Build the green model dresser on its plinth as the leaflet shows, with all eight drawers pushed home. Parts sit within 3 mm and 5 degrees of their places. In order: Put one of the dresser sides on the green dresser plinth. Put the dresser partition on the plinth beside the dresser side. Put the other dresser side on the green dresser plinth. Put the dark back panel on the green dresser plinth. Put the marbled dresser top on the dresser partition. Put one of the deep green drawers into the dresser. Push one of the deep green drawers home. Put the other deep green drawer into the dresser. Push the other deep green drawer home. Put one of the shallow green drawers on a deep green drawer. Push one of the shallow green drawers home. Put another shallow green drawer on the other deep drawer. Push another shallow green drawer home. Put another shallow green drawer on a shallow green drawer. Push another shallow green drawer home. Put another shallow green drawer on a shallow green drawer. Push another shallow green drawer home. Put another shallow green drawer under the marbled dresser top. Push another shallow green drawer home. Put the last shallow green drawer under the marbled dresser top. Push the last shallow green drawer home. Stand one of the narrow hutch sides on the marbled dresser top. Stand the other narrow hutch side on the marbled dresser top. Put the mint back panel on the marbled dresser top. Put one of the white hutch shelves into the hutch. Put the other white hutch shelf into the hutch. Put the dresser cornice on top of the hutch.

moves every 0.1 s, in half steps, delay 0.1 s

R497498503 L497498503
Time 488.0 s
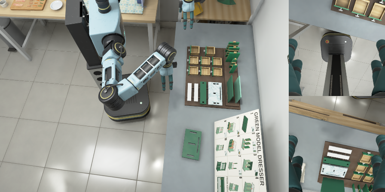C565 R510744390500600500487500599112t519434631i519566631m481566631r481434631e450703345 L543736483500600500513500401112t519566631i519434631m481434631r481566631e494692541

R497494503 L497494503
R497480503e503484500 L497480503e500482497
R498462501e503468500 L497462503e500464497
R497444500e504454499 L496446501e500450497
R496440501e504450499 L496440501e502446496
R497446503e502446499 L496446501e502448499
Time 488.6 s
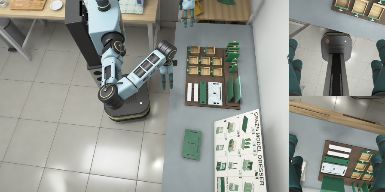C565 R510738390500600500487500599112t519434631i519566631m481566631r481434631e450699345 L543731483500600500513500401112t519566631i519434631m481434631r481566631e494687541

R497462503e500452500 L498462501e502458499
hold
hold
hold
hold
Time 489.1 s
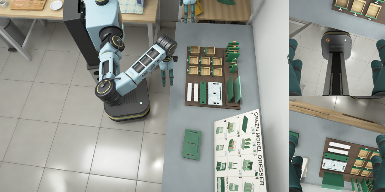C565 R510731390500600500487500599112t519434631i519566631m481566631r481434631e450690345 L543723483500600500513500401112t519566631i519434631m481434631r481566631e494679541

hold
hold
B501499496
B502497489
B503494480
B504491472
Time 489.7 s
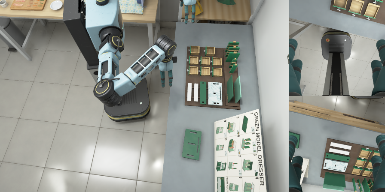C565 R509731388500600500489500599112t519434631i519566631m481566631r481434631e449690344 L544723480500600500511500401112t519566631i519434631m481434631r481566631e495679540

B506488463
B507486455
B508484448
B509482441
B510480435
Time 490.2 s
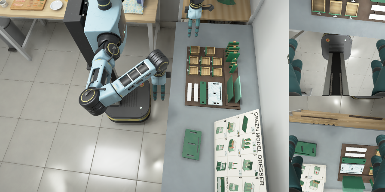C565 R499731369500600500505500600112t519434631i519566631m481566631r481434631e435690335 L548723454500600500495500400112t519566631i519434631m481434631r481566631e508679523

B510478429
B511476424
B512475420
B512474417
B512473415
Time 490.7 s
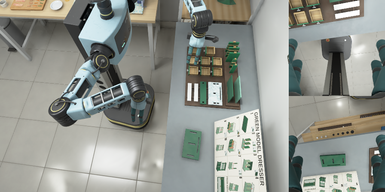C565 R477731340500600500531500595112t519434631i519566631m481566631r481434631e406690325 L547723409500600500469500405112t519566631i519434631m481434631r481566631e525679487

R497498503 B512472413
B512472413
B512473413
B512474415
B512474417
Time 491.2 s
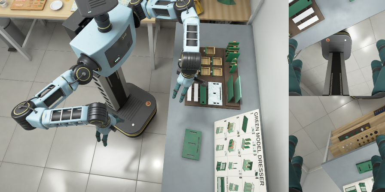C565 R441731315500600500559500581112t519434631i519566631m481566631r481434631e370690323 L529723359500600500441500419112t519566631i519434631m481434631r481566631e533679440

B512475421
B511476424
B510478429
B510480435
B509482442
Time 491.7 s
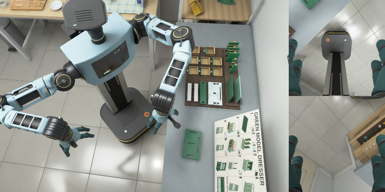C565 R405731303500600500579500562112t519434631i519566631m481566631r481434631e338690330 L502723322500600500421500438112t519566631i519434631m481434631r481566631e527679398

B508484448
B507486455
B506489463
B504492472
B503494481
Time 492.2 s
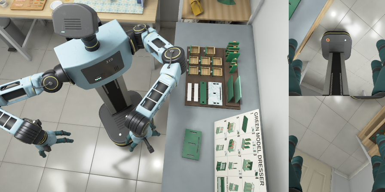C565 R382731301500600500588500548112t519434631i519566631m481566631r481434631e319690339 L481723304500600500412500452112t519566631i519434631m481434631r481566631e518679372

B502497490
hold
hold
hold
hold
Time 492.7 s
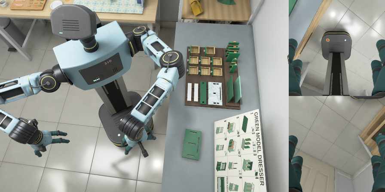C565 R379731301500600500589500546112t519434631i519566631m481566631r481434631e316690342 L478723301500600500411500454112t519566631i519434631m481434631r481566631e515679367

hold
L517500520499498498500t500494500i500506500m500506500r500494500
L537500540499494498500t500488500i500512500m500512500r500488500
L565498566497488497500t500488500i500512500m500512500r500488500
L583498584497486497500t500489500i500511500m500511500r500489500
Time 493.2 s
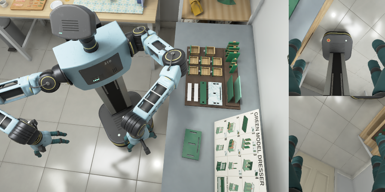C565 R378731301500600500589500546112t519434631i519566631m481566631r481434631e316690342 L481723305501600500412501453099t519557631i519442631m481442631r481558631e518679370

L595498595497484497500t500489500i500511500m500511500r500489500
L599498600499484496500t500489500i500511500m500511500r500489500
L599498600499482496500t500489500i500511500m500511500r500489500
L597498601499482496500t500489500i500511500m500511500r500489500
L597502601499482496500t500489500i500511500m500511500r500489500e558514611
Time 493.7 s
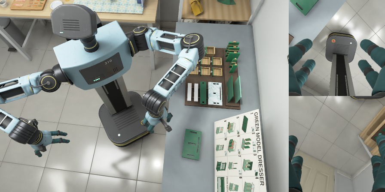C565 R379731301500600500589500546112t519434631i519566631m481566631r481434631e316690342 L500723324504600497418501443067t519540631i519458631m481458631r481542631e537679388

L597504601499484496500t500488500i500511500m500511500r500489500e550518613
L599512600500484494500t500488500i500512500m500512500r500488500e541526612
L598518598500482494500t500487500i500512500m500512500r500488500e534536613
L593530596499482496500t500489500i500513500m500513500r500487500e526546613
L592540595499482496500t500494499i500508499m500508499r500489499e517550615
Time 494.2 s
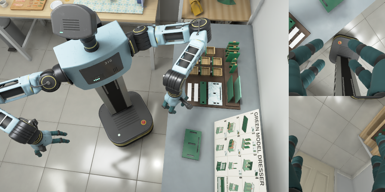C565 R379731301500600500589500546112t519434631i519566631m481566631r481434631e316690342 L521725344507600495426502433031t519521632i519474632m481474632r481526632e548684413

L590552592499482496500t500497499i500506499m500506499r500494499
L588558590499482496500t500496499i500505499m500505499r500496499
L585562590499482496500t500491497i500513496m500513496r500488496
L585562590500484494500t500498500i500505499m500505499r500495499
L585564590500484494500t500503501i500499501m500499501r500501501
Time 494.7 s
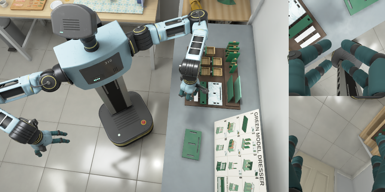C565 R379731301500600500589500546112t519434631i519566631m481566631r481434631e316690342 L540737363510599494435502424009t519512629i519487629m481487629r481513629e549696437

L587564589499482493500
L586564587498482494500
L586564587498482494500e454542582
L584564589498484494500e452540573
L585564590498482494500
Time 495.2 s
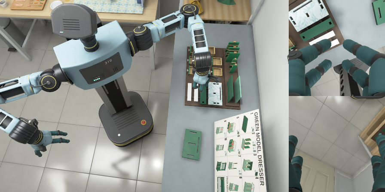C565 R379731301500600500589500546112t519434631i519566631m481566631r481434631e316690342 L558750380514599494445502416016t519516631i519484631m481484631r481516631e542706457

L585562590498482494500
L588560590498482494500
L590556592499484493500e461516541
L591548593499484493500e468518530
L591538596498482494500
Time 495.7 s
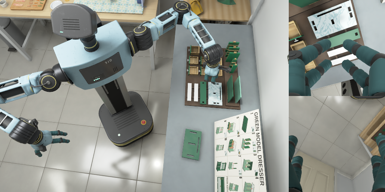C565 R379731301500600500589500546112t519434631i519566631m481566631r481434631e316690341 L577763399518598494456502410016t519516631i519484631m481484631r481516631e533711469

L595528598498482494500
L596520599498482494500e485506513
L596512599498482494500e492504507
L596508599498482494500e500504500
L596506599499482493500e508500493
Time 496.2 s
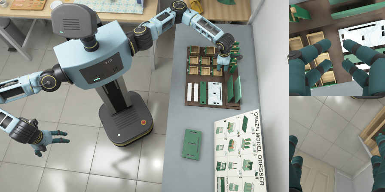C565 R379731301500600500589500546112t519434631i519566631m481566631r481434631e316690341 L597769418521598494468501405016t519516631i519484631m481484631r481516631e528713473

L596506599499482493500e511502488
L596504599499484493500
L596506599499484493500
L591506593499484493500
L570516572499486493500
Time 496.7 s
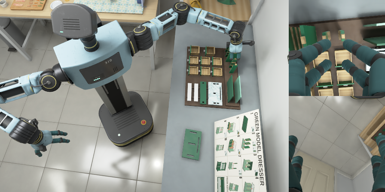C565 R379731301500600500589500546112t519434631i519566631m481566631r481434631e316690342 L618770439524597495479500402016t519516631i519484631m481484631r481516631e532713470

L543526547
L520522523
L506512510
hold
hold
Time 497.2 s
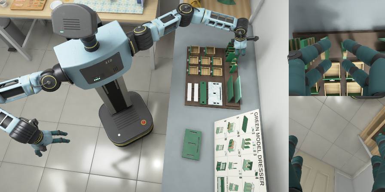C565 R379731301500600500589500546112t519434631i519566631m481566631r481434631e316690341 L625774447527596496484500401016t519516631i519484631m481484631r481516631e536711465

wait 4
L497496500
hold
hold
hold
L493500517500498500500e491508508
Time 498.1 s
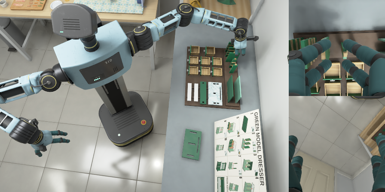C565 R379731301500600500589500546112t519434631i519566631m481566631r481434631e316690341 L625774447527596496484500401016t519516631i519484631m481484631r481516631e536711465

L491502532500496500500e485512513
L487504543497494500500
L487504543
L491502529500496500500
hold
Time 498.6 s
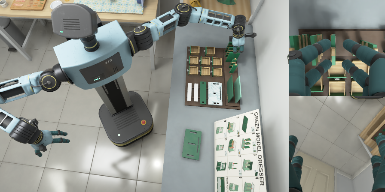C565 R379731301500600500589500546112t519434631i519566631m481566631r481434631e316690341 L624775453527596496487499401016t519516631i519484631m481484631r481516631e534713467

hold
L497498500500500500500
hold
hold
L498516501
L498534501500498500500
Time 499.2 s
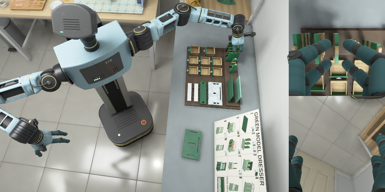C565 R379731301500600500589500546112t519434631i519566631m481566631r481434631e316690341 L623775454527596496488500401016t519516631i519484631m481484631r481516631e533713468

L498548501
L498548501
L498546501
L497538500
L498524501
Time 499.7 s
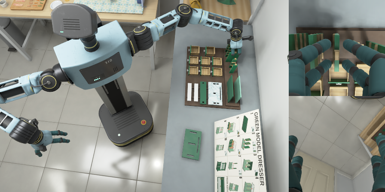C565 R379731301500600500589500546112t519434631i519566631m481566631r481434631e316690341 L623784454527596497489500401016t519516631i519484631m481484631r481516631e534714466

L497510500e499510498
L498502501
hold
hold
hold
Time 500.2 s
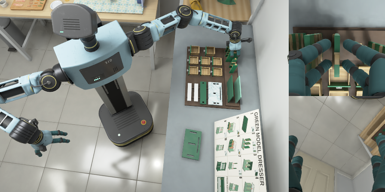C565 R379731301500600500589500546112t519434631i519566631m481566631r481434631e316690341 L623787454527596497489500401016t519516631i519484631m481484631r481516631e535715466

Lt500496500i500505500m500505500r500495500
hold
Lt500495500i500505500m500505500r500495500
Lt500495500i500505500m500505500r500495500
Lt500496500i500505500m500505500r500495500
Lt500499500i500501500m500501500r500499500
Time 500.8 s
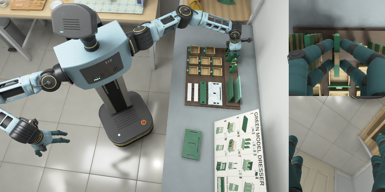C565 R379731301500600500589500546112t519434631i519566631m481566631r481434631e316690341 L623787454527596497489500401006t519511631i519489631m481489631r481511631e535715466

Lt500495497i500510495m500510495r500490495
Lt500489494i500519490m500519490r500482490
Lt500485492i500524486m500524486r500477486
Li500522487m500523487r500478487
L497486500i500522488r500478488
L497468500
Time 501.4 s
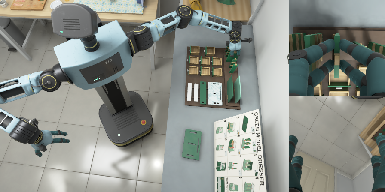C565 R379731301500600500589500546112t519434631i519566631m481566631r481434631e316690341 L623787454527596497489500401002t519509630i519491630m481491631r481509630e535715466

L497438500
L497408500
L496384498
L495372497e494484511
L486374481e492490509
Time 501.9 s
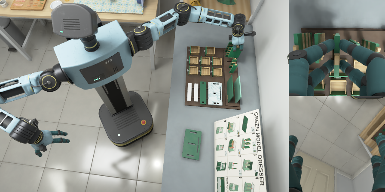C565 R379731301500600500589500546112t519434631i519566631m481566631r481434631e316690341 L623771454528596496488500401002t519509630i519491630m481491631r481509630e533713468

L475386456
L460412426500502500500
L448444402
L440472388
L435490382501502502500e502502499
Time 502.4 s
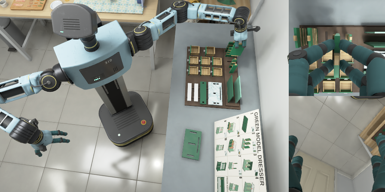C565 R379731301500600500589500546112t519434631i519566631m481566631r481434631e316690341 L617752441528596496488500401002t519509630i519491630m481491631r481509630e531711471

L435498379e506506492
L435500379498504501500
L435500379498504501500
L435498379
L434498377
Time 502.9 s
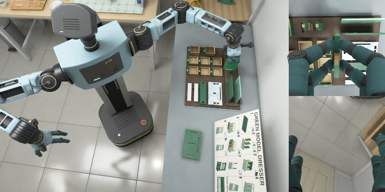C565 R379731301500600500589500546112t519434631i519566631m481566631r481434631e316690341 L604751416528596497486501401002t519509630i519491630m481491631r481509630e532711470

L434500377498502501500
L434500380498504501500
L434500380
L434500380500504503500
L434498380
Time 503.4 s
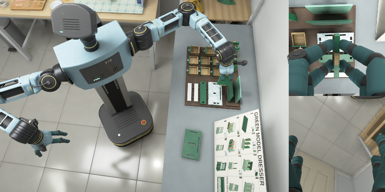C565 R379731301500600500589500546112t519434631i519566631m481566631r481434631e316690342 L590751390528596496485501401002t519509630i519491630m481491631r481509630e539706461

L435498382
L435498382500504500500
L435498382
L435498382
L435498382497502500500e520472398
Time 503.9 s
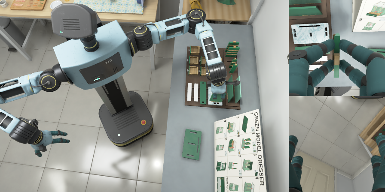C565 R379731301500600500589500546112t519434631i519566631m481566631r481434631e316690342 L577751365528596497483502402002t519509630i519491630m481491631r481509630e548702444

L438498382
L438500382497504500500
L436506383
L438516385
L439526386500502500500t500487494
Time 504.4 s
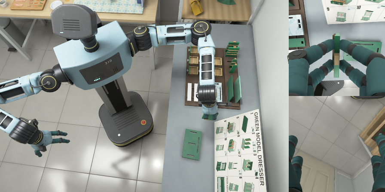C565 R379731301500600500589500546112t519434631i519566631m481566631r481434631e316690342 L564752339527596496481501402002t519509630i519491630m481491631r481509630e551696421

L442538389
L441552392
L444562398497504500500
L445568399
L449572404
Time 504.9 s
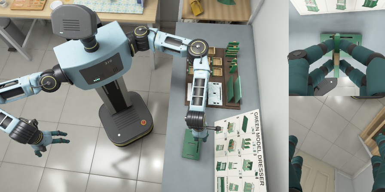C565 R379731301500600500589500546112t519434631i519566631m481566631r481434631e316690342 L551762316527596497480502402002t519509630i519491630m481491631r481509630e545698395

L452572407
L462570425
L475564453
L489550481
hold
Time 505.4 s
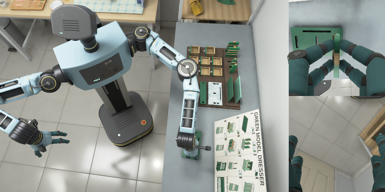C565 R379731301500600500589500546112t519434631i519566631m481566631r481434631e316690342 L542777299527596496479502402002t519509630i519491630m481491631r481509630e533706377

hold
hold
L503500503
hold
hold
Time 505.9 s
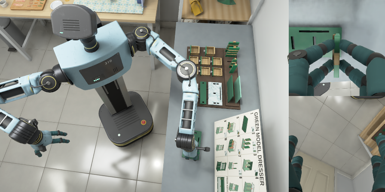C565 R379731301500600500589500546112t519434631i519566631m481566631r481434631e316690342 L542779299527596495479501402002t519509630i519491630m481491631r481509630e532708376

hold
L501498504
L502498506
hold
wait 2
L501508504501500502500
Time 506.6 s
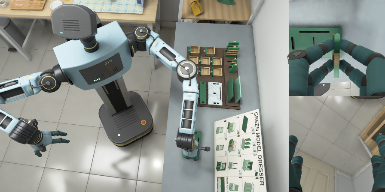C565 R379731301500600500589500546112t519434631i519566631m481566631r481434631e316690342 L543779299527596495479501402002t519509630i519491630m481491631r481509630e533708376

L501516504501498502500
L501522504
L501522504501498502500
hold
L501506504
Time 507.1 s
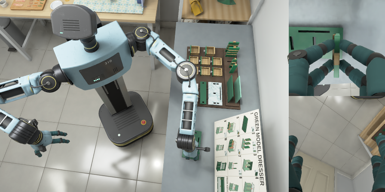C565 R379731301500600500589500546112t519434631i519566631m481566631r481434631e316690342 L543782299527596496480502402002t519509630i519491630m481491631r481509630e532709376

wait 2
L500500503
L500502503
L500506503
L500508503
L500512503
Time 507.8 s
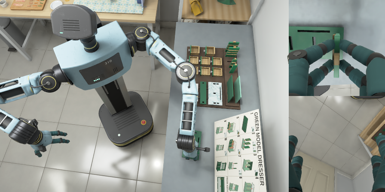C565 R379731301500600500589500546112t519434631i519566631m481566631r481434631e316690342 L543784299526596497480502402002t519509630i519491630m481491631r481509630e532710375

L500512503
L501514504
L501514504
L501514504
L501512502
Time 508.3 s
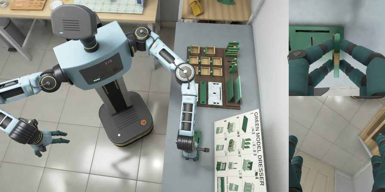C565 R379731301500600500589500546112t519434631i519566631m481566631r481434631e316690342 L543787300526596497480502402002t519509630i519491630m481491631r481509630e531712375

L500512503
L500508503
hold
L501500502
hold
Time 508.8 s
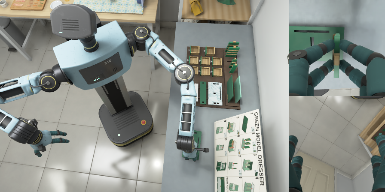C565 R378731301500600500589500546112t519434631i519566631m481566631r481434631e316690342 L543788300527596496480502402002t519509630i519491630m481491631r481509630e531712375

hold
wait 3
Lt500493497i500513494m500514493r500487494
Lt500499500i500501500m500501500r500499500
Lt500502500i500498500m500498500r500502500
Lt500504500i500496500m500496500r500504500
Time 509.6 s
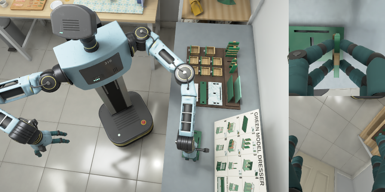C565 R378731301500600500589500546112t519434631i519566631m481566631r481434631e316690342 L543788299526596497480502402004t519510630i519490631m481490631r481510631e531712375

Lt500504500
hold
Lt500501500m500498500
Li500498500m500498500r500502500
L500492503t500501500i500498500m500498500r500502500
L500482503i500498500m500498500r500502500
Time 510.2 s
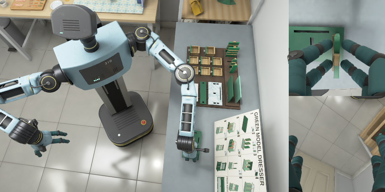C565 R379731301500600500589500546112t519434631i519566631m481566631r481434631e316690342 L543788299526596497480502402012t519514630i519486631m481485631r481514631e531712375

L500466503i500498500
L501446504t500501500r500501500
L501436504
L501436504t500501501
L500450503
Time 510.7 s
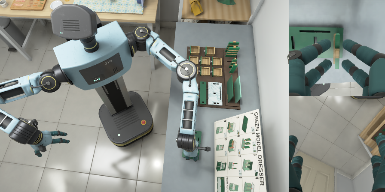C565 R379731301500600500589500546112t519434631i519566631m481566631r481434631e316690342 L543779300526596496480502402016t519516630i519484631m481484631r481516631e533709376

hold
hold
hold
L500498503
hold
hold
